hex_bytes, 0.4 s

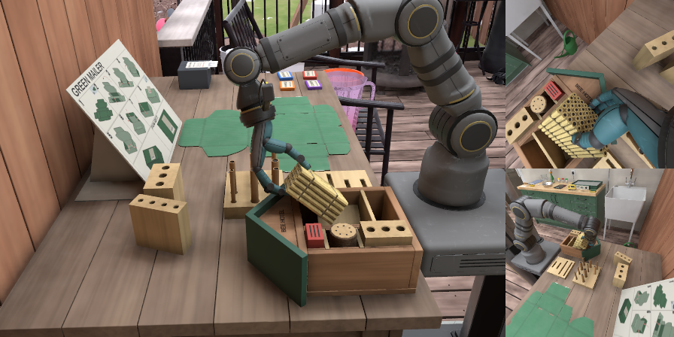R 60 414 699, 80 54 -24, -60 76 -27, 42, tips 13 11 105, 18 66 105, 3 66 105. Base. Camera 1400, -2 49 87, 100 3 0

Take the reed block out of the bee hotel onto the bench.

85276878F800800800A95800800800800800800800800800800800800
